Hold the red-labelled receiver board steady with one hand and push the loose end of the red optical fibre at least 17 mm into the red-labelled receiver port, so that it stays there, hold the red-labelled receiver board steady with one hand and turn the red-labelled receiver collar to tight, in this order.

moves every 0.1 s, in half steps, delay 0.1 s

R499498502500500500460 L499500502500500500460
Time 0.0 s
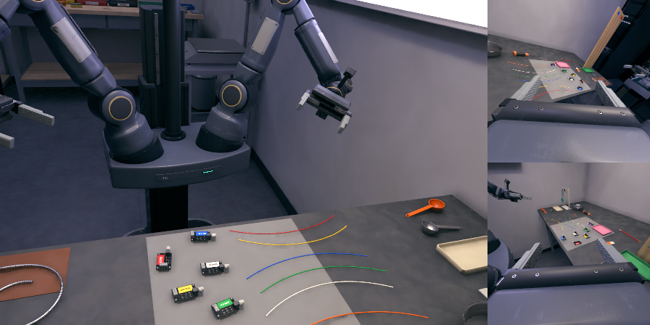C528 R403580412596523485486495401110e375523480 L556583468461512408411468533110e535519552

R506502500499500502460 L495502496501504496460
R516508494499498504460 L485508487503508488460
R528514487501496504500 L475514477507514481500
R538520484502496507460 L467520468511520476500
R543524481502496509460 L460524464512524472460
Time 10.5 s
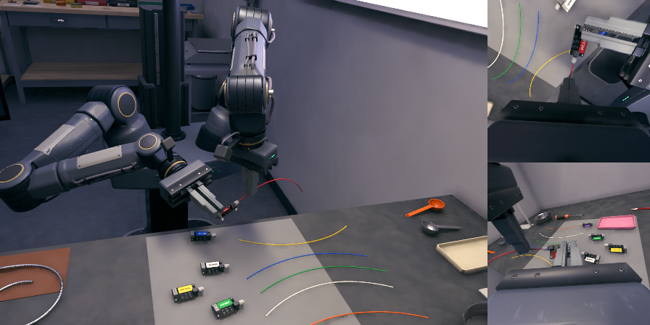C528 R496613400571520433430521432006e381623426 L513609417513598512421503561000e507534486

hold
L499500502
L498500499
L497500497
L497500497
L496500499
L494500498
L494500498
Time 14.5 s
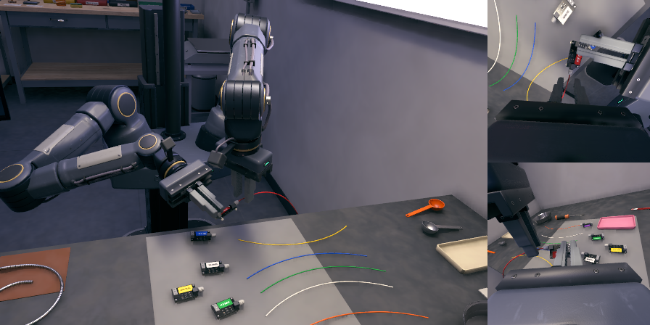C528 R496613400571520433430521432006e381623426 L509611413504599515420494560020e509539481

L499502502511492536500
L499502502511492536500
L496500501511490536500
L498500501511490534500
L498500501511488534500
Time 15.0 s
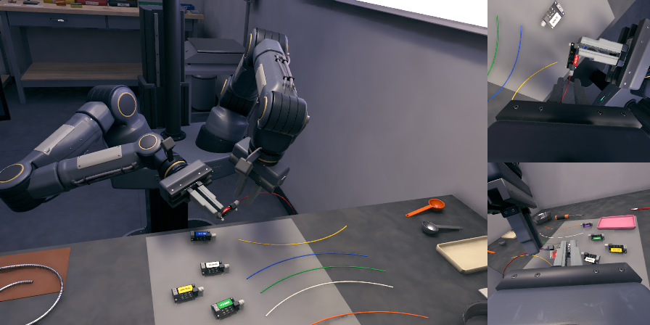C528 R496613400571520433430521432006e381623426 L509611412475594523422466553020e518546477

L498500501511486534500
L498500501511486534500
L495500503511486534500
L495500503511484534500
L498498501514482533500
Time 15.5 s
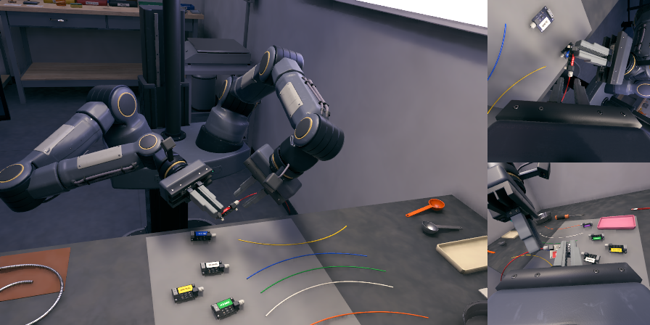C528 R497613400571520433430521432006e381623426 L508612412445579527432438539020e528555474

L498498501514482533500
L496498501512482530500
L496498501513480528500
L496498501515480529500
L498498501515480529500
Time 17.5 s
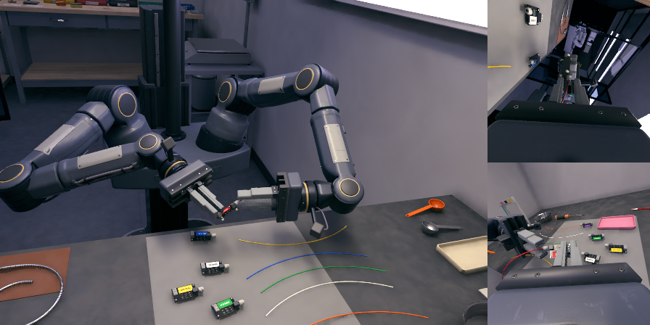C528 R497613400571520433430521432006e381623426 L506611411401509493492403478020e552565481

L496500499
L493500496500500500496
L495500496
L498498499500500500496
hold
L499498502498500499496
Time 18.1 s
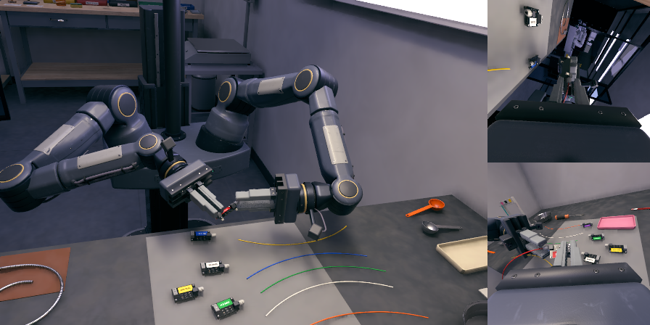C528 R497613400571520433430521432006e381623426 L505611410401509493492403478017e552566481

hold
L499498502500500500496
hold
hold
L501498502500500500497
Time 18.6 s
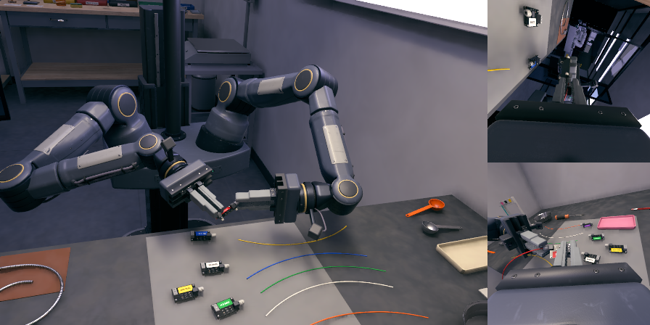C528 R497613400571520433430521432006e381623426 L505611410401509493492403478012e551566481

hold
L499498502500500500497
hold
hold
hold
hold
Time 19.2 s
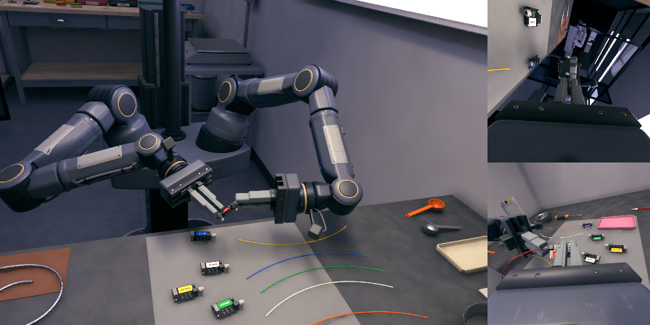C528 R497612400571520433430521432006e381623426 L505611410401509493492403478008e551566481

L501500502493502494500
L501500502487504488500
L499500502478506481500
L499500502475506477500
L499500502472508474500
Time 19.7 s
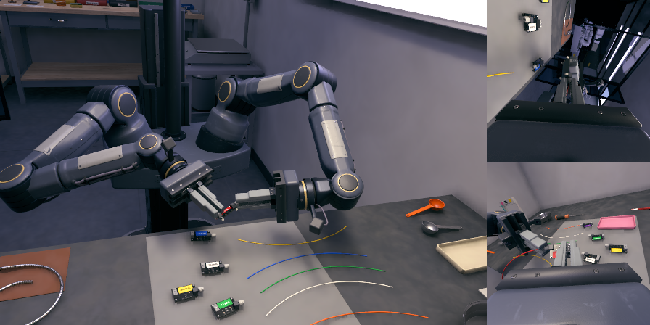C528 R497613400571520433430521432006e381623426 L505612410402521495479403492008e550562481

L501500502472508474500
L501500502472508474500
L501500502474508474500
L499500502472508474500
L499500502472508474500
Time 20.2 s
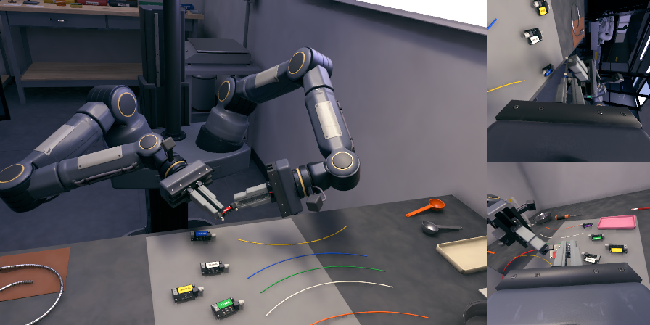C528 R497613400571520433430521432006e381623426 L505612410410543494457412518008e546553484

L501498502472508474500
L501500502474508474500
L501500502472508474500
L499500502472508474500
L499498502472508474500
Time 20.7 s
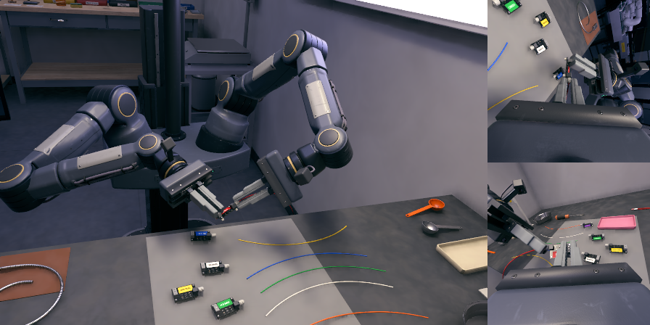C528 R497613400572520433430521431006e381623426 L505612410422561487440432542008e542544489

L499498502474508474500
L501498502473508476500
L502500501472508475500
L502500501472508474500
L501498502474508474500
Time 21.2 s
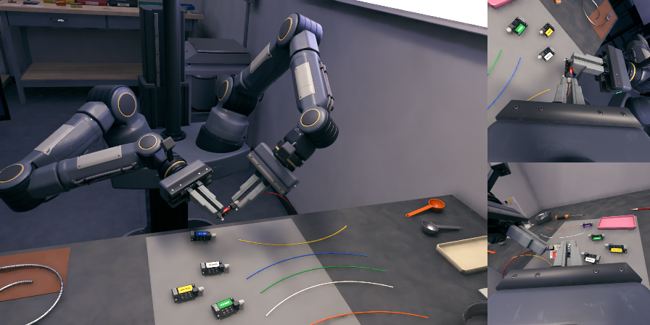C528 R497613400572520433430521431006e381623426 L505612409435572476431458559008e539537494

L499498502474508474500
L499498502472508474500
L499498502472508474500
L501498502474508474500
L502498501474510474500
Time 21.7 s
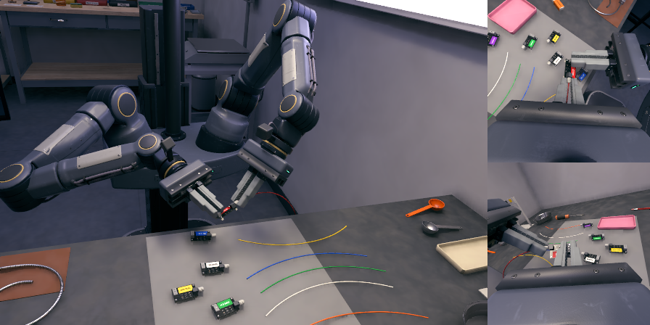C528 R496612400572520433430521431006e381623426 L506612409454579459429495571008e534529503

L502498501473510476500
L501498502473508476500
L499498502472508474500
L499498502472508474500
L500498500474510474500
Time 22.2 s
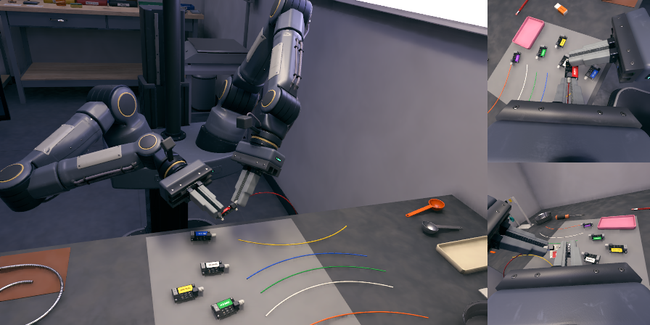C528 R496613400572520433430521431006e381623426 L506612409468576444437526573008e533526507

L502498501473510476500
L501498502472508474500
L501498502472508474500
L499498502474508474500
L499498502473508476500
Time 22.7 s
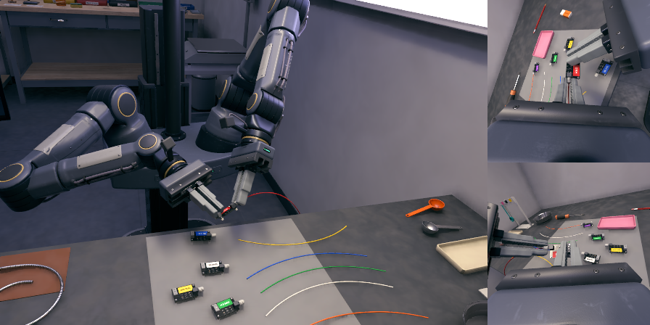C528 R496613400572521433430521431006e381622426 L506612409480566428452558566008e531524510

L499498502474510474500
L499498502474510474500
L501498502474508474500e489502487
L501498502474508474500
L499498502474508474500
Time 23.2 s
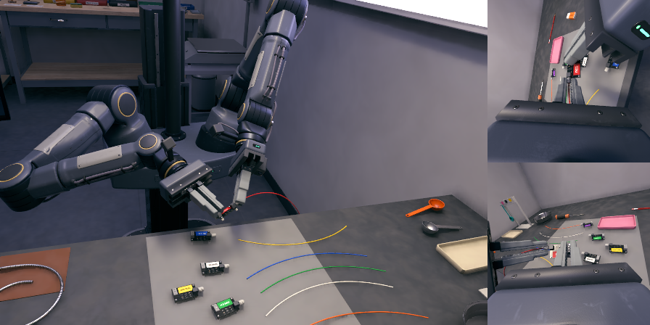C528 R497613401572521433430521431006e381622426 L506612408489550414474582551008e530524509

L499500502474508474500
L499498502474508474500
L499498502474508474500
L499498502475508477500
L499498502475508477500
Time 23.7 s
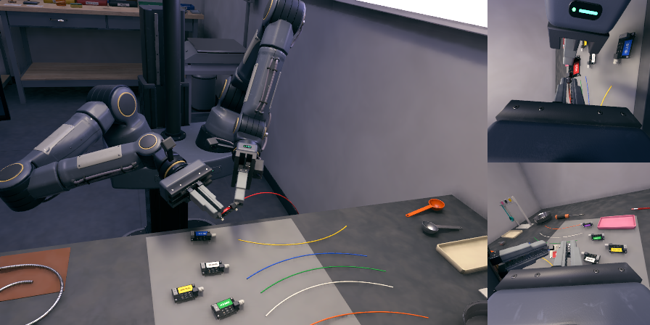C528 R496613400572521433430520431006e381622426 L506612408492530405498595530008e528527502

L501498502477508477500
L499498502483506481500
L499500502487504486500
hold
L501500504497500497500
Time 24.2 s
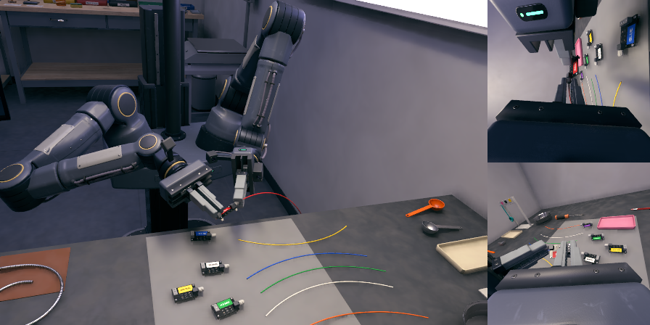C528 R496613400571520433430520432006e381623426 L506611408490515402516598513008e527531495

hold
hold
hold
L499500502500502500522
hold
hold
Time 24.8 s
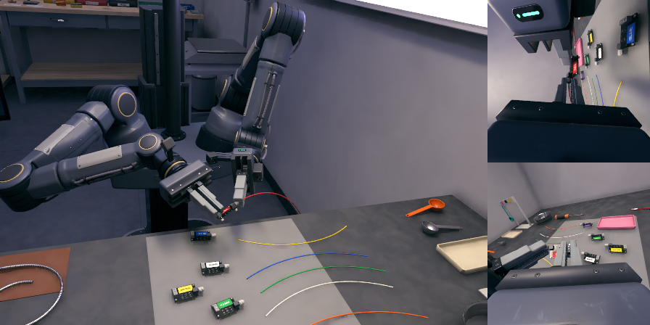C528 R496613400571520433430520432006e381622426 L506612408490514402516598513012e528532494

L501498502
hold
hold
L499498502
L494500513
L486504527e486496498
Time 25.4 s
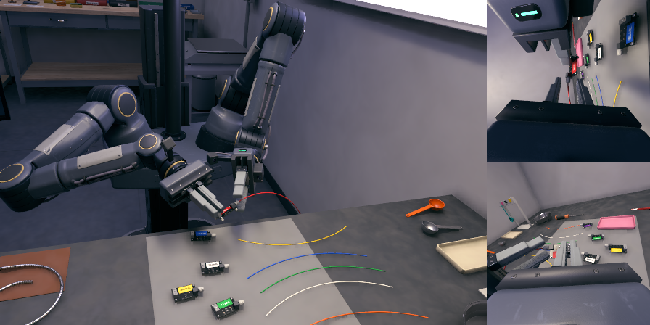C528 R497613400571520433430521432006e381623426 L506612408490514402516598513030e528532495

L480506534e485496496
L480508534
L487506523
hold
hold
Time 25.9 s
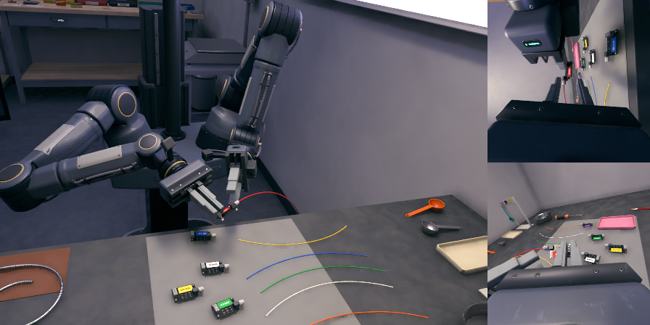C528 R497613400571520433430521432006e381623426 L502613415490515402516598513030e525531494

hold
hold
hold
hold
hold
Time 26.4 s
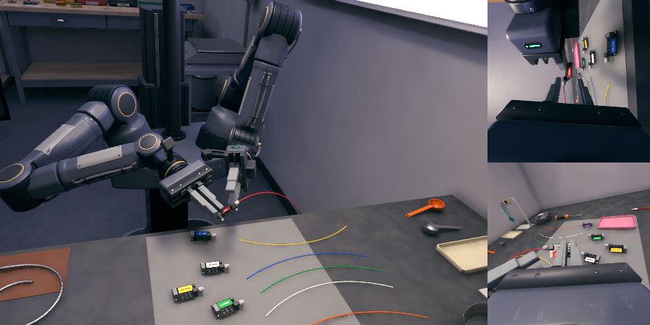C528 R497613400571520433430521432006e381623426 L502613415490515402516598513030e525531494

hold
R492492498507500496500 L495480524
R481484493516500494500 L490462545
R463478485524504490500 L484454556
R448478479528510489500 L486458550
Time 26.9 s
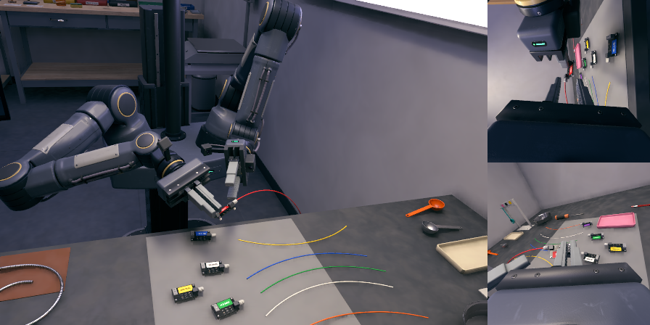C528 R494611399572523435431528434006e377620427 L501608421490514402516598513030e525526502

R434486477525514492500e455490521 L489466539
R429498478517516499500 L494476528
R431512479513516504500 L498488516
R439522481512514508500 L498496508
R449530484510510509500 L499498502
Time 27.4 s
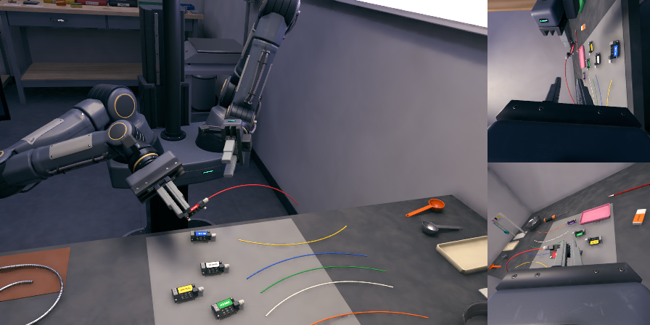C528 R477610393564534431424541450006e365617433 L499602429490515402516598513030e525522510

R458536488509506511500
R465538490505502518500
R473536492502498523500e486476506
R481536495500496529500e492470498
R485536496500496531500e500466492
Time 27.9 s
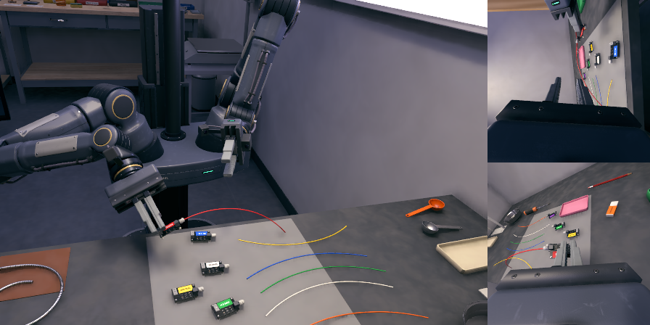C528 R467619390557545431418533454006e359614437 L499602428490515402516598513030e525522510

R488538497500496531500
R492538498500496531500
R496534499500498529500
R500530500501500525500
R501526502501500519500
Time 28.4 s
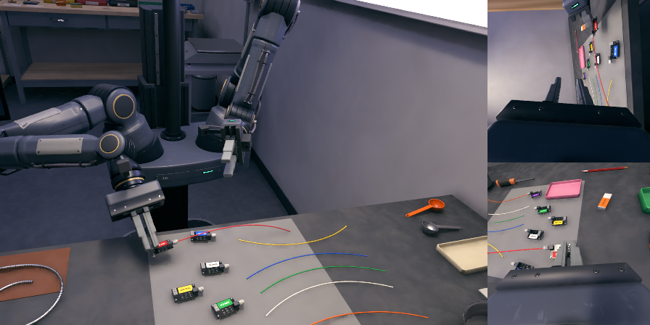C528 R464630388543560433413507451006e363604432 L499602428490515402516598513030e525522510

R501520502500500515500
R501512502500500508500
R501506502
R499504502
hold
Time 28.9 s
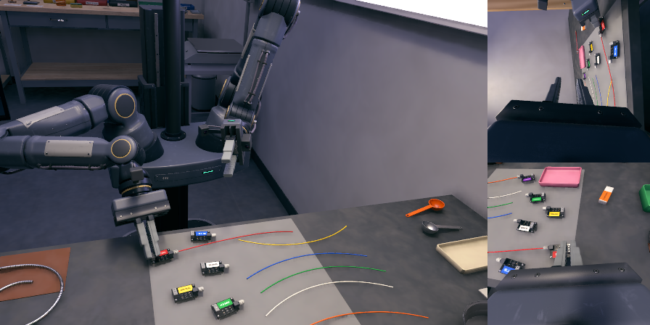C528 R465635388537564433413500451006e365603431 L499602428490515402516598513030e525522510

hold
R501500502500500500516
hold
hold
hold
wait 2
